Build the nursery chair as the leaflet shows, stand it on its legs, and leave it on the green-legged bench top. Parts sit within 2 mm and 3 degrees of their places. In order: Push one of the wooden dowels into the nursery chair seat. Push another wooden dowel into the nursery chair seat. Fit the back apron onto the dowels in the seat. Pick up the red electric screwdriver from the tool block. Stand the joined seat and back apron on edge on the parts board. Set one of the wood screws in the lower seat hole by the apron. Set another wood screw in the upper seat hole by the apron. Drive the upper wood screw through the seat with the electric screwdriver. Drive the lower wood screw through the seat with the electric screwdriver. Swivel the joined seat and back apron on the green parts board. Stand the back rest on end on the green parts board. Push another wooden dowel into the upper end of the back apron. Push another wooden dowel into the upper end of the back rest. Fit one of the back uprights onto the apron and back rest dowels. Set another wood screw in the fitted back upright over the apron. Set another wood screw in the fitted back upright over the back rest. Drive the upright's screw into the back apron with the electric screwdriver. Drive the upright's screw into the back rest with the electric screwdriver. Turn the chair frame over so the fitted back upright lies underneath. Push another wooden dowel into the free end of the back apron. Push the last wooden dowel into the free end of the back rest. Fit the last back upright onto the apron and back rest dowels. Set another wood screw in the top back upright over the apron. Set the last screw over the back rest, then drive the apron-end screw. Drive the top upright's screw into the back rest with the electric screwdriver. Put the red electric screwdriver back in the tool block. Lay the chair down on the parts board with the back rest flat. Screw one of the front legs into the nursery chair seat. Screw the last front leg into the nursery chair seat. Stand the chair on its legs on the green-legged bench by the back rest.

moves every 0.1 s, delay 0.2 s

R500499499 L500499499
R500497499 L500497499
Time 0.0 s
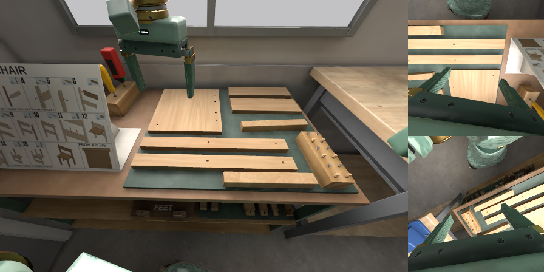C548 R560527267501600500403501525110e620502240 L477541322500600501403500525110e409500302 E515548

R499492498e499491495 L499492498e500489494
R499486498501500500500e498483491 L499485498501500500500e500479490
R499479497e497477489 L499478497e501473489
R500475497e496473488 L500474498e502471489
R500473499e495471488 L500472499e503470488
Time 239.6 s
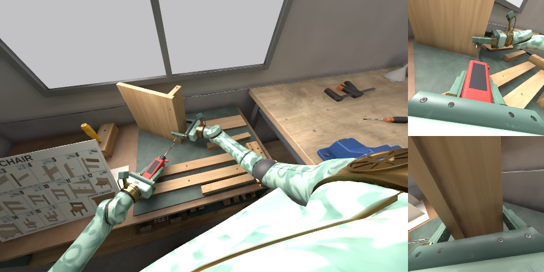C550 R462633376409517537537500593095e552605298 L447638321536532588593500462042e407605205 E473550

L498500510
L500500506
L501501504
L502501504
L502501503
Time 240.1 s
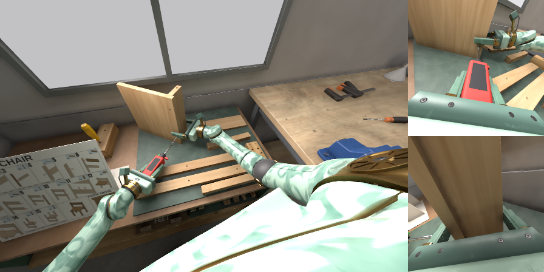C550 R462633376409517537537500593095e552605298 L446639324536532588593500462042e406604209 E473550

L502500502
L501500502500499500500
hold
hold
hold
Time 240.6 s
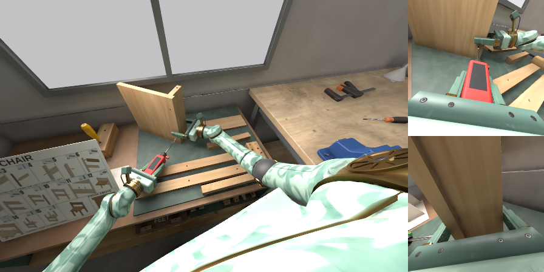C550 R462633376409517537537500593095e552605299 L447640326536531588593500462042e407605211 E473550

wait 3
L501500503
L502500505
L503499507
L503499508
L503500508
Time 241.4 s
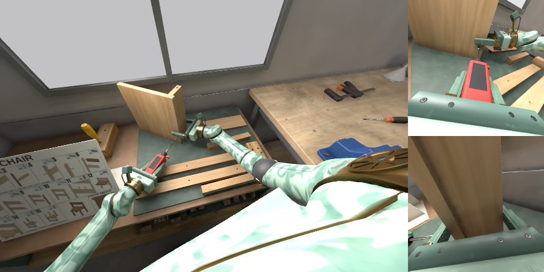C550 R463633376409517537537500593095e552605299 L447640327535531588593500463042e408605211 E473550

R499500498500501500500 L504499510499500501500
L504499511
L504499511
hold
R497500494
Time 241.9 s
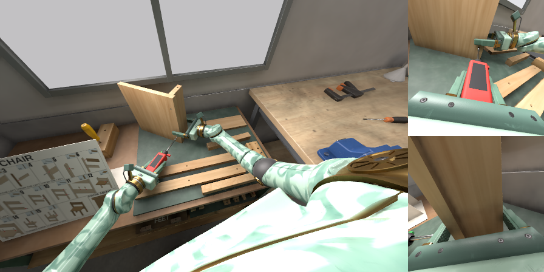C550 R463633377409518538538499592095e552605299 L448640329536531588593500463042e408605213 E473550

hold
hold
hold
L504498508
L504499509
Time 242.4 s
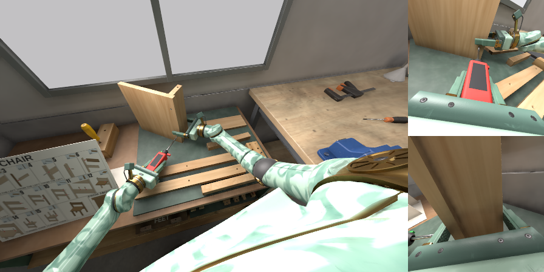C550 R463633378409518538539498592095e553605299 L448640329535532588593500463042e409605214 E473550

L504499509
hold
L504499508
hold
L504499508
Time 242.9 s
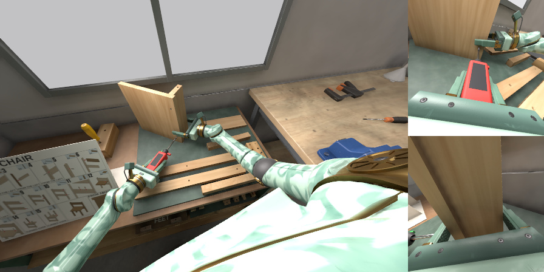C550 R464633378409518538539498592095e553605299 L448639330536531588593500463042e409605214 E473550

hold
hold
hold
hold
L504500507
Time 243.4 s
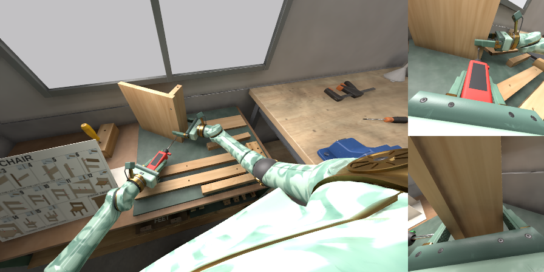C550 R463633378409518539539498592095e553605299 L448639330535531588593500463042e409605215 E473550

hold
L503499507
L503499507
L503499507
hold
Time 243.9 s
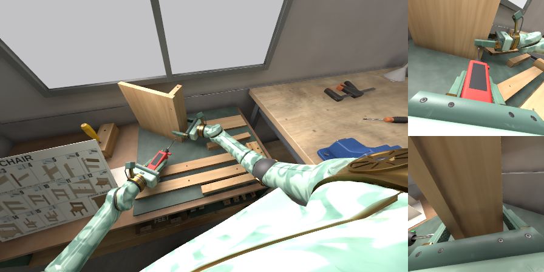C550 R463633378409518539539498592095e553605299 L448639331535531588593499463042e409606215 E473550

hold
L503499507
hold
L503499507
hold
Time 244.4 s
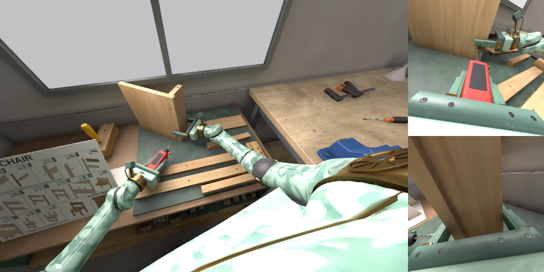C550 R464633378409518539539498592095e553605299 L449639331536531588593499463042e409605215 E473550

L504500507
hold
hold
L503499507
hold
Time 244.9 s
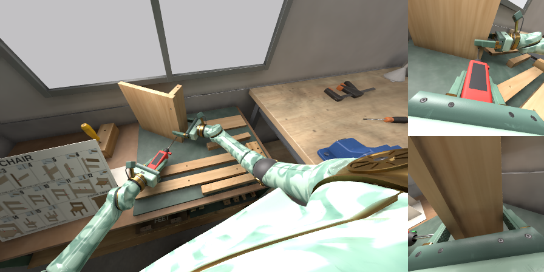C550 R464633378409518539539498592095e553605299 L449639331535531588593499463042e410606216 E473550

L503499507
hold
hold
L503499507
hold
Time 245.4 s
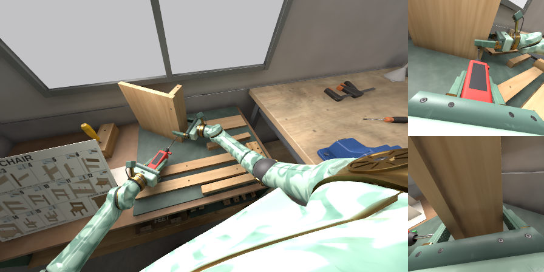C550 R464633378409518539539498592095e553605299 L449639331535531588593499463042e409606216 E473550

L503499507
hold
L503499507
hold
L504499507
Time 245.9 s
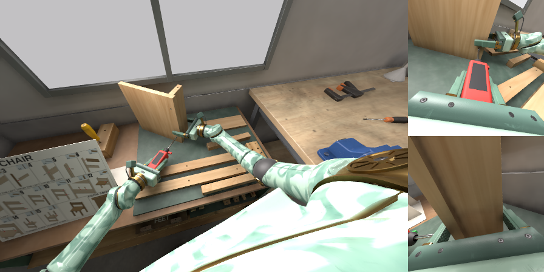C550 R464633378409518539539498592095e553605299 L449639332536532588593499463042e410606216 E473550

hold
hold
L503499507
hold
L503499507
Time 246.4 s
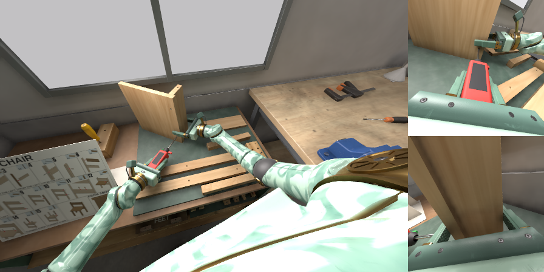C550 R464633378409518539539498592095e553605299 L449639332535532588593499463042e410606216 E473550

hold
L504499507
hold
L503499508
hold
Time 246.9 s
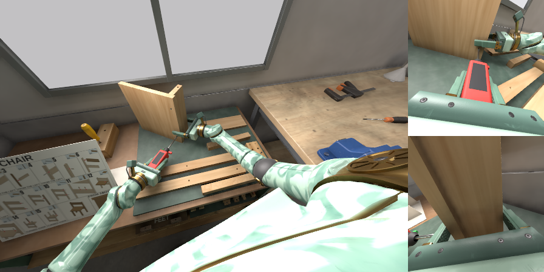C550 R464633378410518539539498592095e553605299 L449639332535531588593499463042e410606216 E473550

hold
L504499508
hold
hold
hold
